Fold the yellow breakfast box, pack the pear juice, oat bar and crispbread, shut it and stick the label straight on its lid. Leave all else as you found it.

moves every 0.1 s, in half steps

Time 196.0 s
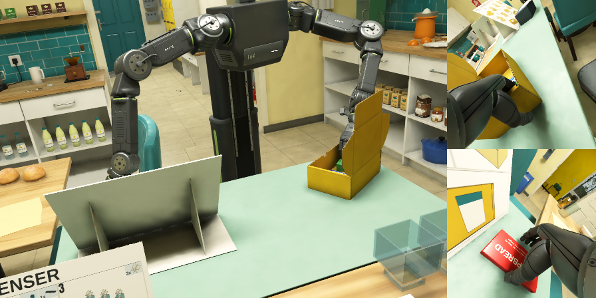C523 R391658492500600500406501467068t513500604i518580605m503581605r490581602l478575592e425548535 L598653561503600498570500572028t513481604i517441605m504441605r490440602l477438591e636559627

R500506502t500507500i500495500m500495500r500495500l499496500 L514512485e491518497
R500500502500500500500t500507500i500495500m500495500r500495500l499499499 L525508479m499497501e492520499
Rt500506500i500495500m500495500r500495500l499501499 L535508471m499496502r499498501e489524498
Rt500501500i501500500m500495500r500495500l499502498 L539506471m499495502e491520496
Rt500505500i500498500m500499500r500495500l499503498 L539504469
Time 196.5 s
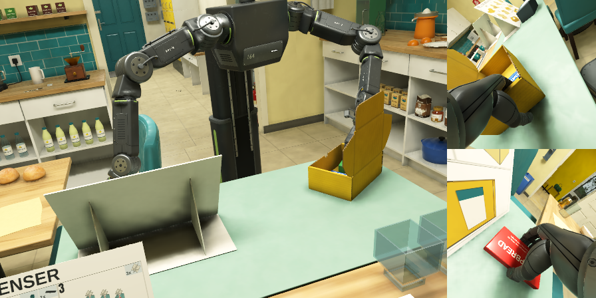C523 R391659492500600500406500467056t513506604i518575605m503574605r490574602l477569593e425549534 L602654557503600497570500572028t513481604i517441605m504442605r489440602l477438591e635563627

Rt500515499i500494500m500498500r500499500 L537504471
Rt501524497i499489500m500496500r500498500 L527504479m499498501
Rt501525497i500488500m500495500 L516504489500498500500
Rt501524496i500486499m500492499l500499500
hold
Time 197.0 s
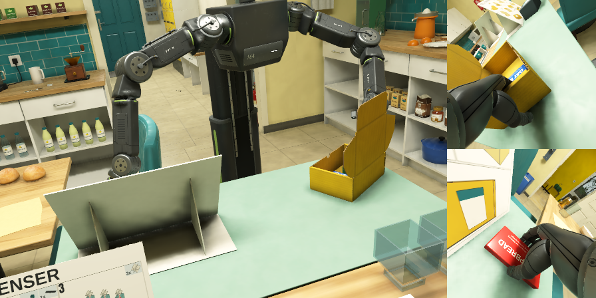C523 R391658492500600500406500467052t513509605i518574605m503574605r490574602l477571591e425549535 L606654553502600497570501572029t513481604i517440605m504440605r489440602l477438591e634565627

Rt500523496r500496500
Lm499499501
hold
Lm499500501
hold
R502498502
Lm499500500
hold
Lm499501500
hold
Lm499501500
hold
R500478502 L501500504m500501499
R500444502 L495492507
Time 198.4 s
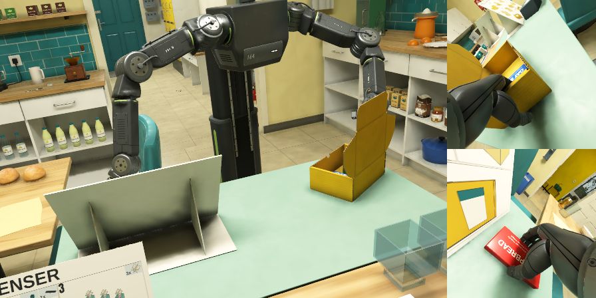C523 R391658492500600500406500467052t513509605i518574605m503574605r489574602l477570591e425549535 L606654552502600497569501572028t513481604i517440605m502440605r489440602l477438591e634565627

R500408502 L491472508
R500382502 L489438508m501500500
R518374511492514491500 L491408508
R549380526481538475500 L493388507
R582396540473558462500e454418584 L501396508501492508500
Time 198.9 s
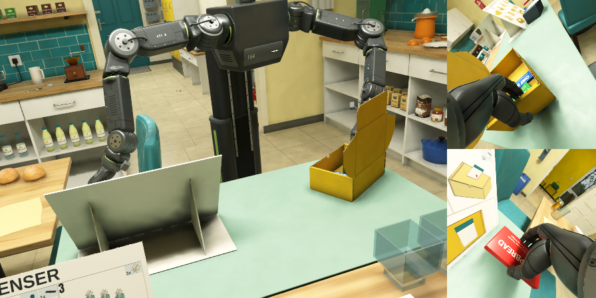C523 R392640493501600498405501470052t513509605i518574605m503574605r489574602l477570591e416531544 L605644553503600497569500572028t513481604i517440605m503440605r489440602l477438591e638555628

R605414550471568454500e462432582 L510422510502480520500
R619430554475570452500e470450572 L521452513502466534500t500499500r500501500
R628442558479568453500t499524496e478464561 L527472515502454544500
R637452559486564456500e486476545 L533482516503446550500
R641462558493560459500e488488537 L534486518503444552500
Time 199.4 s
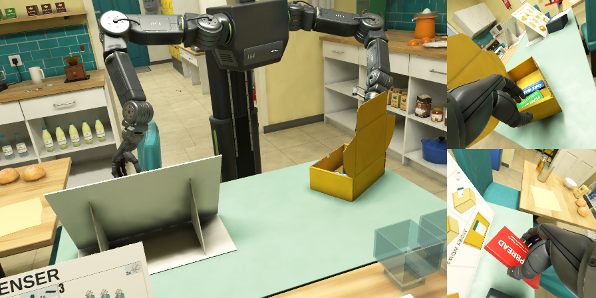C523 R417624502525593473406530515052t512509605i518574605m503574605r489574602l477570591e410521558 L607631555482598497550512586027t513481604i517441605m503440605r489440602l477438591e640553638

R644470555499554462500 L532486519503442550500
R646480555504550465500 L530484521501444551500
R646488553508546468500 L529482523503444548500
R646494553513542471500 L527482526502444546500
R648496553516540475500 L527482524502444546500
